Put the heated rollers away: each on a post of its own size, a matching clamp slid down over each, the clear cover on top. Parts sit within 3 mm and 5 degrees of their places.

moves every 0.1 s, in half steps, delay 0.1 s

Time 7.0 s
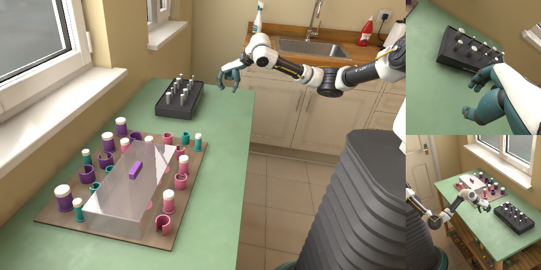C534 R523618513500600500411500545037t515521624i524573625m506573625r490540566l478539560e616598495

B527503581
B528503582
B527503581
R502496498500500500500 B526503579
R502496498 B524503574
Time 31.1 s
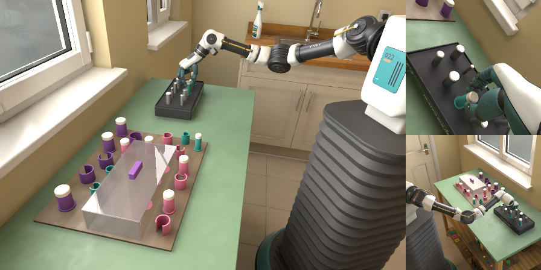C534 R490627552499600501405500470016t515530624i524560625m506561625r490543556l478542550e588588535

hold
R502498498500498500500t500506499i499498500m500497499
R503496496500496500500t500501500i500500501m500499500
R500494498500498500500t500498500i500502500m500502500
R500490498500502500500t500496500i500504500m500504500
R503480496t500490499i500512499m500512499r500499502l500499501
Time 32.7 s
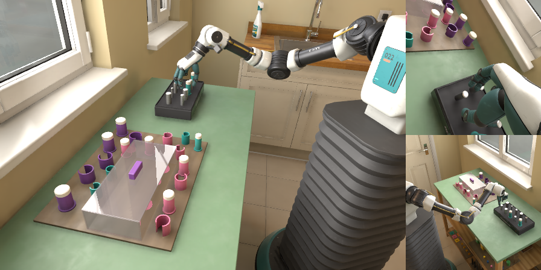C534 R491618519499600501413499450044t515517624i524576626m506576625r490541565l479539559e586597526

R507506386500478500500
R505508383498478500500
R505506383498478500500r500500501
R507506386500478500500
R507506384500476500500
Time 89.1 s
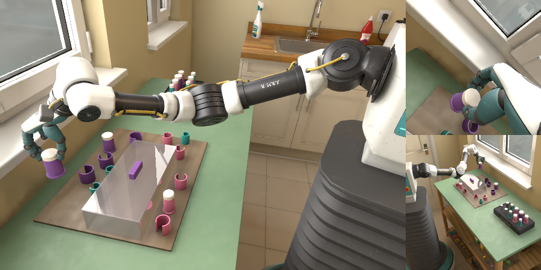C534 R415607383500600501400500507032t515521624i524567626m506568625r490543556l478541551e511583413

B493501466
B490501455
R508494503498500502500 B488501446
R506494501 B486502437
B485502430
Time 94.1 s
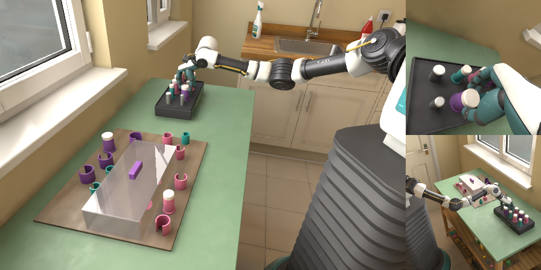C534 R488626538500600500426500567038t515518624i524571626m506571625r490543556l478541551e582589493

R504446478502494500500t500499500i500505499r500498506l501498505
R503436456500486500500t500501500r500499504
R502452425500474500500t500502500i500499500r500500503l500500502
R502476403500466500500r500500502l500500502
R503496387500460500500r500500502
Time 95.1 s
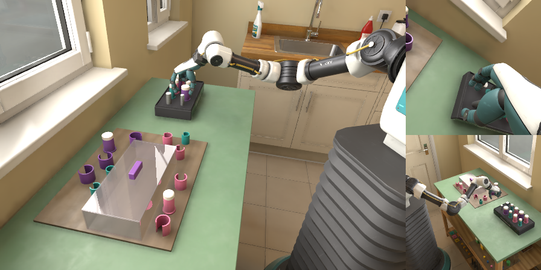C534 R488617498500600500403500525045t515517624i524577625m506577625r490540565l479539559e589595494

R499506384500460500500
R499506384500460500500
R501506385500460500500
R501506385498460500500
R501508385498460500500
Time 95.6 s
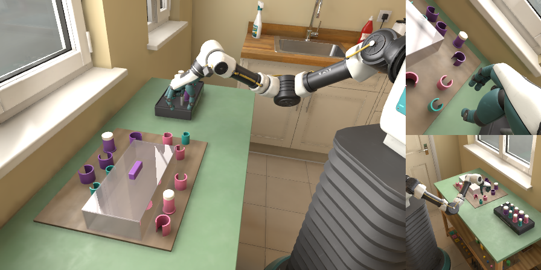C534 R488619469500600500401500489045t515517624i524577625m506577625r490540566l479539560e584605478

R501506385500458500500
R501506385500458500500
R501508385500460500500
R501508385498460500500
R501506385498460500500
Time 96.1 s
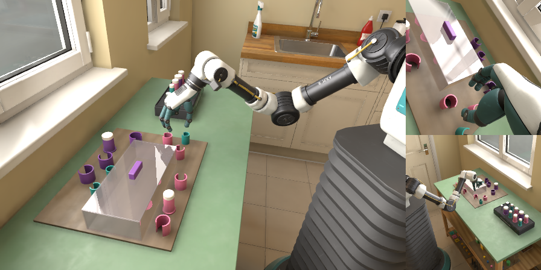C534 R487622440500600500411500455045t515517624i524577625m506577625r490540566l479539560e577611456

R501506385500460500500
R501506385500460500500
R503506387500460500500
R503508385500460502500
R501510387500460502500
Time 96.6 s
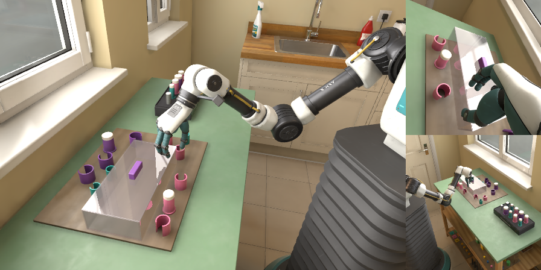C534 R487624411500600500433500426045t515517624i524577625m506577625r490540566l479539560e572610433

R501512387498460500500
R501514397498464500500
R502516413500470500500
R504514442500480502500
R504512466500488502500
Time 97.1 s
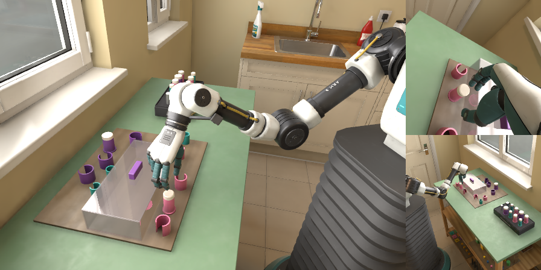C534 R486629385501600500459500409045t515517624i524577625m506577625r490540566l479539560e569603417

R502506488
R503500496
hold
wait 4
R500498498
hold
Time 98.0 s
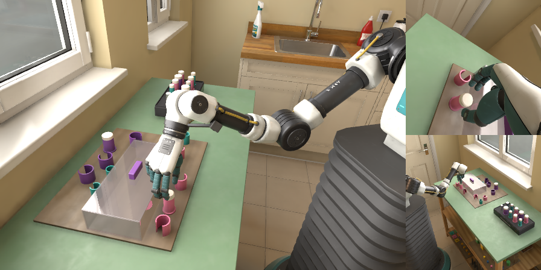C534 R487631383500600499461499408045t515517624i524577625m506577625r490540566l479539560e569603417

hold
hold
R502512500t500505500i500495500m500495500
R502526500
R502534500t500505500i500495500m500495500
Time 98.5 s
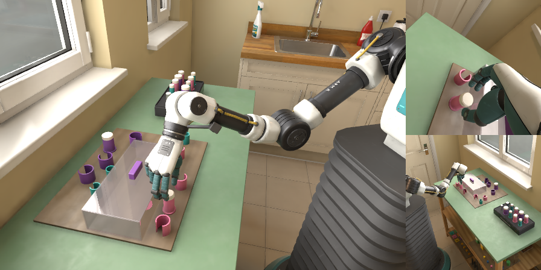C534 R486634383500600500461500408038t515520624i524574625m506573625r490540566l479539560e569603417

R502524498t500504500i500496500m500495500
R502514498t500504500i500496500m500495500
Rt500504500i500496500m500495500
Rt500505500i500496500m500495500
Rt500505500i500496500m500495500
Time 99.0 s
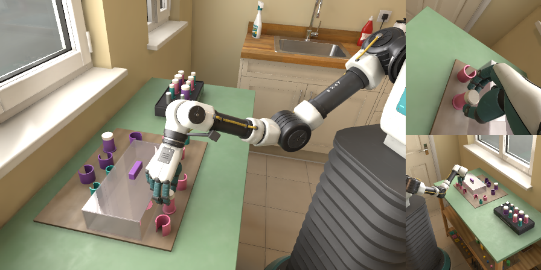C534 R486638383500600499461499408027t515525625i524567625m506567626r490540566l479539560e570604417

Rt500500499i500496500m501500500
Rt500502499i499500500m500499499
Rt500507498i500499499m500497498r500500499l500500499
R502494498t501513498i499497499m500494498r500500497l501500498
R502482498t501510498i500497499m500495499l501500497
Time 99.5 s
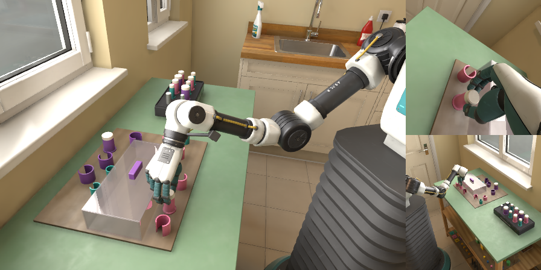C534 R486638383500600500461500408025t515527624i524566625m506566625r490540565l479539559e570604417

R502462498r500500497
R502432500i500496499m500494498r500500497l501500497
R503408507500502500500t500509498r500500497
R501398529500508500500i499496499r500500497l500500498
R503406557502516500500r500500497l500500498
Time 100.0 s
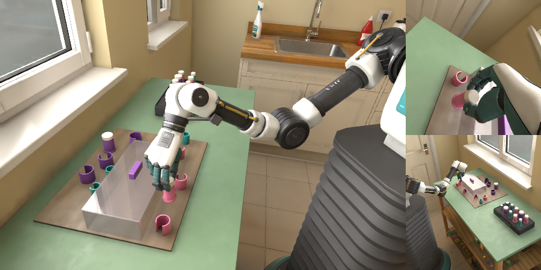C534 R486621385500600499459499409024t515527624i524566625m507566626r490540560l479539555e567601418

R502430585500522498500t500510498m499493498l500501498
R503458604500528498500t501511497i499495499r500501498l500501498
R501480616500530498500t501512497r500501498
R503490618500532500500l500501499
R503494616500532500500r500501499
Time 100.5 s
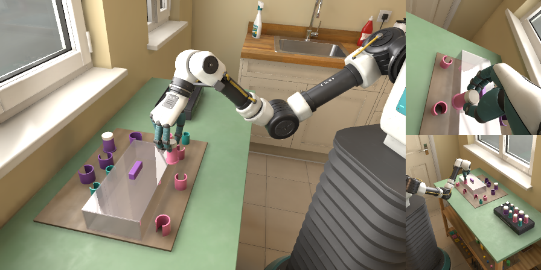C534 R486611415500600499436500423024t515527624i524566625m506566626r490541557l479540552e566604436

R503496614500532500500
R503496618502532500500
R503496618502530500500m500493497r499501499l500501499
R501494618500532500500
R501494618500532500500
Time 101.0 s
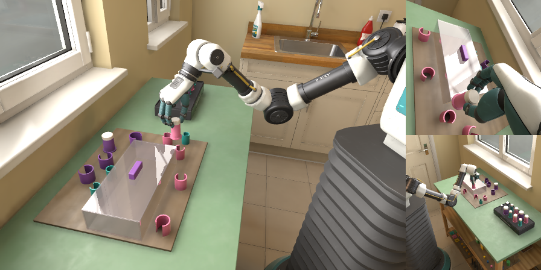C534 R486611445500600500417500444024t515527624i524566625m506566625r490542556l478542551e572604462

R503496616500532500500
R503496616500532500500
R503494618502532500500
R503494618502532500500
R503494618500532500500
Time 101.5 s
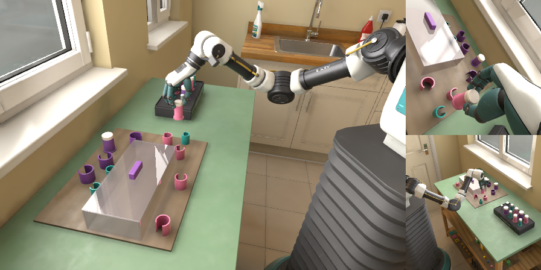C534 R486611472500600500406500466024t515527624i524566625m506566625r490542556l478542551e580596485

R503496618500532500500
R503496618502532502500
R501496616502532502500
R501496616502532500500
R503496616500532500500
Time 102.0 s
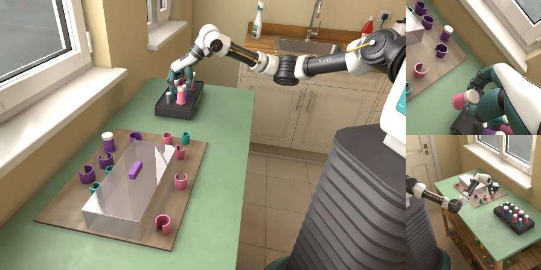C534 R486611503500600500400500494024t515527624i524566625m506566625r490542556l478542551e586586498

R503498604500528500500t500512497r500501500
R502500587502524500500
R502502561502516500500
R502504535502510500500
R504502515
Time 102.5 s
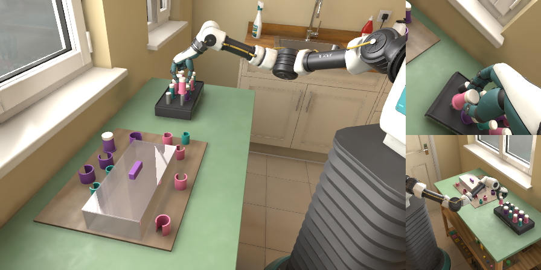C534 R486612523500600500401500512024t515527624i524566625m506566625r490543556l478542551e585582500

hold
hold
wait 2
R503502496
R503508496
R503516496
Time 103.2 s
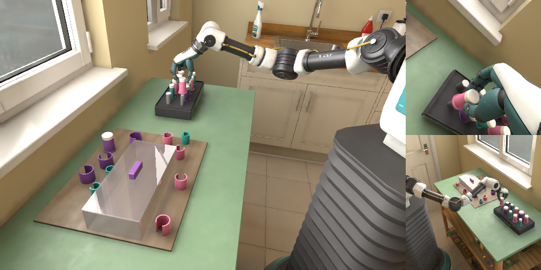C534 R486613524500600500401500513024t515527624i524566625m506566625r490543556l478542551e586583499

R502518498
R502524498
R502528498
R505536497
R505540497
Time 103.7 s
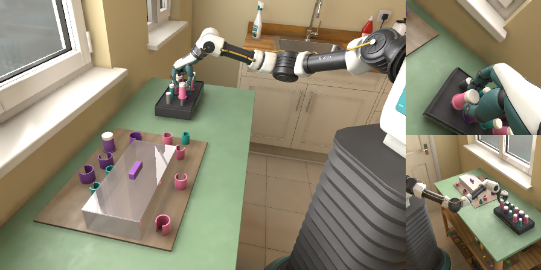C534 R486620524500600500401500513024t515527624i524566625m506566625r490543556l478542551e586585498

R502534498
R502522498
R503510496
Rt499511498
hold
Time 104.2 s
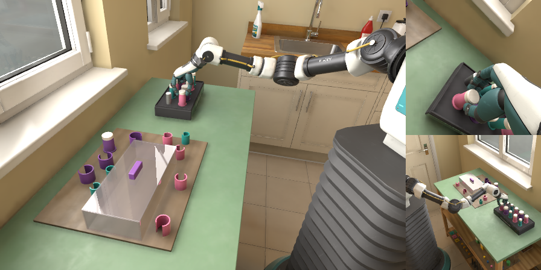C534 R486627523500600500401500513024t515527624i524566625m506566625r490543556l478542551e586588497

R504496499
hold
Rt500506498i500498499m500497499
R502496498500498500500t501500500i500501500m500499500
R502494498t500498500i500502500m500502500
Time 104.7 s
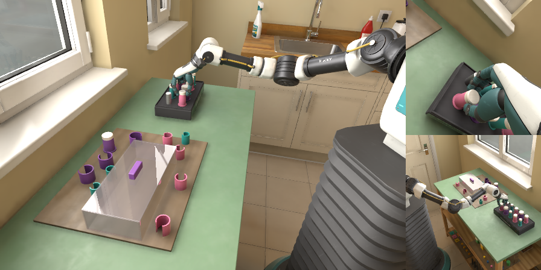C534 R486627523500600500401500513024t514526625i524566625m506566625r490543556l478542551e586588497

R502492498500500500500t500496500i500504500m500504500
R502480498500504502500t500490499i500510500m500511499r500499502l500499501
R503466496t500487500i500512501m500513500r500497503l501497503
R503456494500506500500t501491500i500509500r500498506l501498505
R497454491500514500500i500505500r500499504
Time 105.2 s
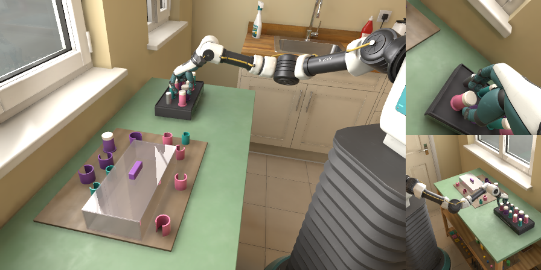C534 R486622523500600500401500514051t514514625i524578626m506579625r490540560l479539554e587586498

R496464489500518500500l500500502
R494482489500516500500r500500502l500500502
R497496491500510500500r500500502
Rt500501500r500500502
R502496498500502500500r500500502l501500502
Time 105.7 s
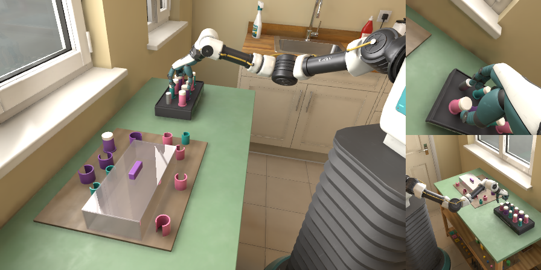C534 R484618522500600500403500525053t515513625i524580625m506581625r490540563l478539557e584587496

Rr500500502
Rr500500502l500500502
Rl500500501
hold
B503501502
B510502510
